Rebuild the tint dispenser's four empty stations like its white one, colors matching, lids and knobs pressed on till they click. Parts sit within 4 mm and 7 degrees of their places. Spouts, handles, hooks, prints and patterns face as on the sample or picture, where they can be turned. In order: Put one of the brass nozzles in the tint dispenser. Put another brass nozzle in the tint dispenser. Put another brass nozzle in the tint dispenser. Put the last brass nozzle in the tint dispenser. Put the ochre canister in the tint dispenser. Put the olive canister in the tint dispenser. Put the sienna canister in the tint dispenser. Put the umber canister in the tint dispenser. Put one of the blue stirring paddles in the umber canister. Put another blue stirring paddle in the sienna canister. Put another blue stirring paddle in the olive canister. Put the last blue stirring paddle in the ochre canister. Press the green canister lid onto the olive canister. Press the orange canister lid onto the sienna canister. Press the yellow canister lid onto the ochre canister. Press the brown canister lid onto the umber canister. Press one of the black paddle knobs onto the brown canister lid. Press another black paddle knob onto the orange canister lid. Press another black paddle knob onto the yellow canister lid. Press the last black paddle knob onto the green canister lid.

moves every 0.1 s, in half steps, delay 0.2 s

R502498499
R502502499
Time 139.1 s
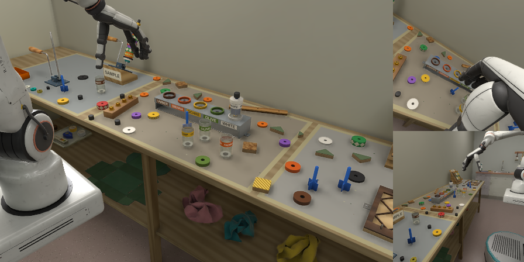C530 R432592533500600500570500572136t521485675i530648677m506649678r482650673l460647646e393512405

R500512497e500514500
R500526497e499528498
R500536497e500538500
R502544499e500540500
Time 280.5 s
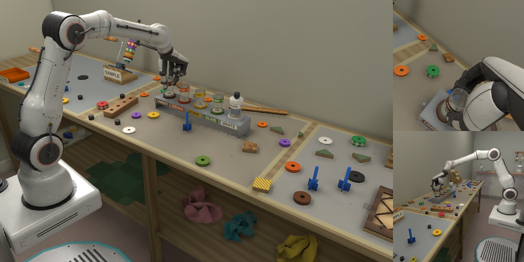C530 R468646613493600505545499590037t522536676i534595678m508593676r485561580l469560573e402561497

R502516496499500506500
R503518495501500507500
R503518495501500507500
R502518496499500508500
R505518496499500508500
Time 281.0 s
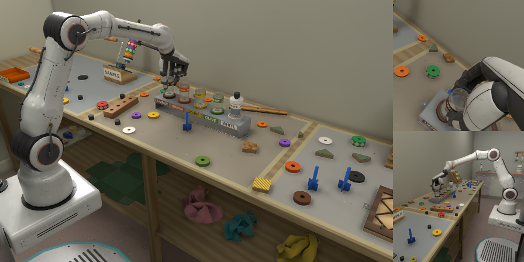C530 R468646613490599506545499590037t522536676i534595678m508593676r485561580l469560573e403561497

R503520495501500507500
hold
R499518496500500503500
hold
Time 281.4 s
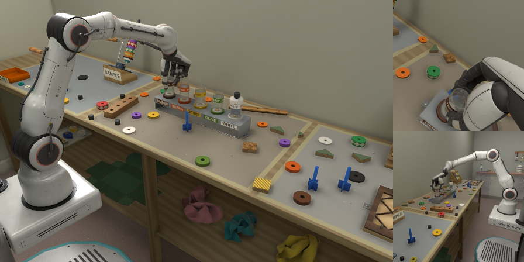C530 R469646612486599507544500590037t522536676i534595678m508593676r485561580l469560573e405562498

hold
R500518497498500504500
R503520497498500507500t502536489
R503520500495500507500
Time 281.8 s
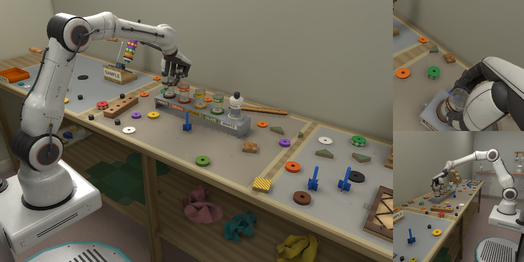C530 R469646612485599507544501590037t522536676i534595678m508593676r485561580l469560573e405562498

R500520503493500503500
R494520502492500499500
R492518499495500494500
R490520498498498491500
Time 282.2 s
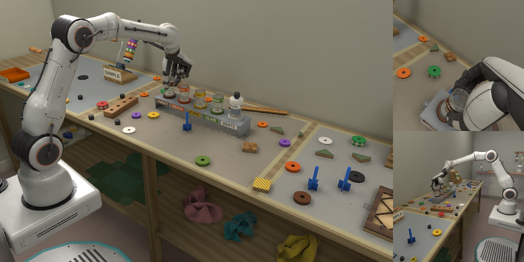C530 R470647613482598504545505589037t522536676i534594678m508593676r485561580l469560573e407564500

R489520496501498492500
R491520492503500495500
R492520491507500497500
R497522490507500499500
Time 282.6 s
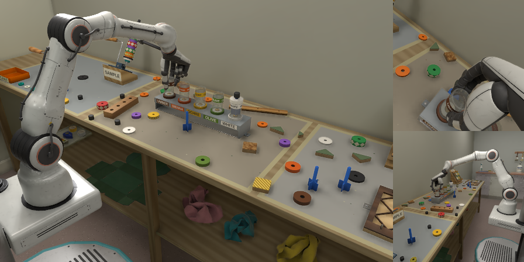C530 R469647613488599503544503590037t522536676i534594678m508593676r485561580l469560573e405563499

R500522490508500504500
R502522490506500508500
R505522493503500510500
R505522496499500511500
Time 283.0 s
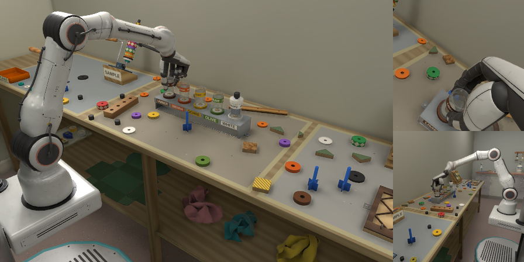C530 R468647612488599510545496589037t521536676i534594678m508593676r485561580l469560573e403561496

R504522499495500509500
R503522500491498508500
R500522503489498506500
R498522504490500503500
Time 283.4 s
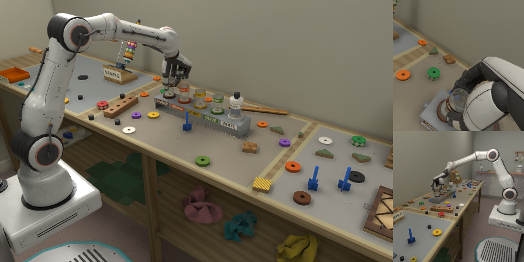C530 R469647612483598510545498589037t521536676i534594678m508593676r485561580l469560573e406562497

R495520504490500498500
R493520503492500493500
R490520500494500492500
R490522498499500493500
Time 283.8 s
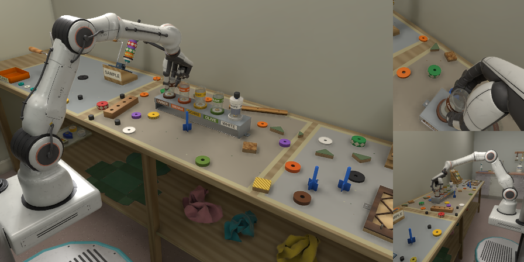C530 R470647613482598504544505589037t521536676i534594678m508593676r485561580l469560573e408564500

R492522493503500495500
R495522491504500499500
R497522493504500502500
R499522493503500503500
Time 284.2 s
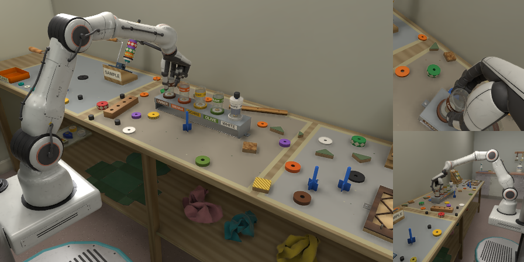C530 R469648613487599505545502589037t521536676i534594678m508593676r485561580l469560573e405563499

hold
R499522496498498504500
hold
R497522497498500501500
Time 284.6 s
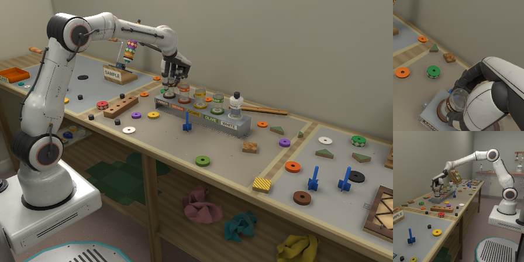C530 R469648613486599507545500589037t521536676i534594678m508593676r485561580l469560573e405562498

hold
hold
R496522498496500498500
R492522499495500494500
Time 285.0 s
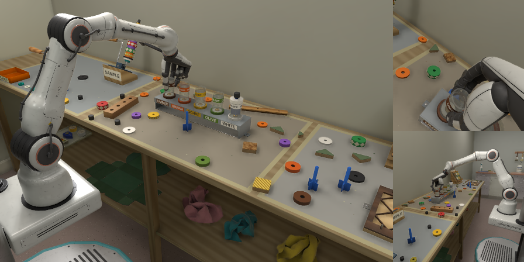C530 R469648613485599507545500589037t521536676i534594678m508593676r485561580l469560573e405562498

R490524498497500493500
R491524495499500493500
R492524493502498496500
R495526491504498499500
